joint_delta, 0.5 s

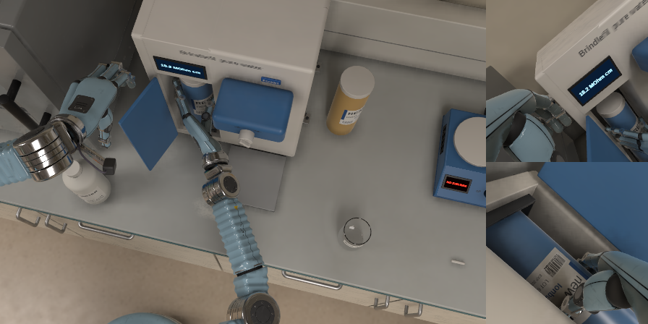R joints 53 46 -39 80 16 -10 -45, 778 -151 189, 93 -37 3, 38 93 -4, 75, tips 20 88 122, 27 182 113, 7 178 126, -12 179 117, -38 172 85. L joints 114 39 -54 79 65 -98 60, 600 -17 428, 0 0 -100, -100 0 0, 108, tips 16 -23 126, 25 -155 127, 6 -155 127, -11 -156 122, -28 -156 103. Torso joints 387. Camera 265 -370 1337, 30 9 -95, 23 -97 -2

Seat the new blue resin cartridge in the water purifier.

R493493509498495505500499t496500500i500500501m500506497r499506496l500501498 L500501500501500500501500
